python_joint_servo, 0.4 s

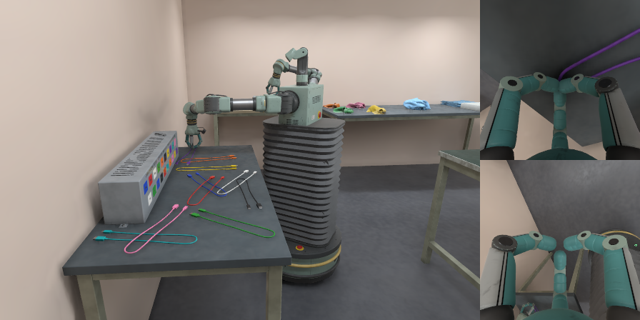R joints 148 71 -120 119 -121 116 25, 419 -411 269, 35 -13 -93, -87 32 -37, 13, tips 0 -14 133, 12 7 133, -12 7 133. L joints 92 41 -104 73 -113 94 123, 588 319 9, 0 0 -100, -50 86 0, 0, tips 0 6 133, 8 -5 133, -7 -4 133. Torso joints 273. Base. Camera -593 1687 487, 50 -81 -30, -85 -52 -2
right.servo_j([2.581, 1.244, -2.098, 2.075, -2.119, 2.022, 0.428])
right.gripper.move(0.013)
right.move_thumb(0.000, -0.014, 0.133)
right.move_index(0.012, 0.007, 0.133)
right.move_middle(-0.012, 0.007, 0.133)
left.servo_j([1.604, 0.719, -1.810, 1.275, -1.973, 1.632, 2.152])
left.gripper.move(0.000)
left.move_thumb(0.000, 0.006, 0.133)
left.move_index(0.008, -0.005, 0.133)
left.move_middle(-0.007, -0.004, 0.133)
torso.move(0.273)
base.move(0.000, 0.000, 0.000)

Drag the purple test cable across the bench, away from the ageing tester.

right.move_thumb(0.000, -0.015, 0.133)
right.move_index(0.012, 0.007, 0.132)
right.move_middle(-0.012, 0.007, 0.132)
left.servo_j([1.716, 0.747, -1.823, 1.318, -1.965, 1.738, 2.111])
left.gripper.move(0.019)
left.move_thumb(0.000, -0.013, 0.115)
left.move_index(-0.017, 0.010, 0.106)
left.move_middle(0.018, 0.010, 0.106)
